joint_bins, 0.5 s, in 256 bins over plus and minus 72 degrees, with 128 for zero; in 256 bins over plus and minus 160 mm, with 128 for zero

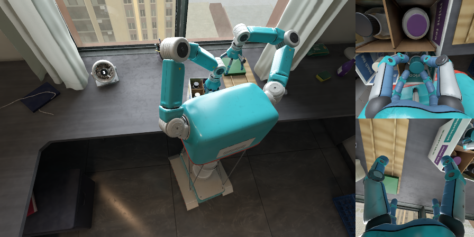R joints 95 66 -56 123 116 -102 37, 339 -202 1077, 0 -1 -100, 70 72 -1, 126, tips 0 -71 123, 71 0 123, 0 71 123, -71 0 123. L joints 144 21 -104 114 -42 48 30, 244 -44 989, -1 -1 -100, 46 -89 0, 37, tips 0 25 123, 25 0 123, 0 -25 123, -25 0 123. Torso joints 395. Base. Camera -351 424 1930, 46 -21 -87, -35 -94 4

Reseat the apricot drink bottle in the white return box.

128 128 128 128 128 128 128 255 128 128 128 128 128 128 128 128 128 128 128 128 128 128 128 128 128 128 128 52 128 124 128 121 128 129 128 133 128 129 128 128 128 128 128 128
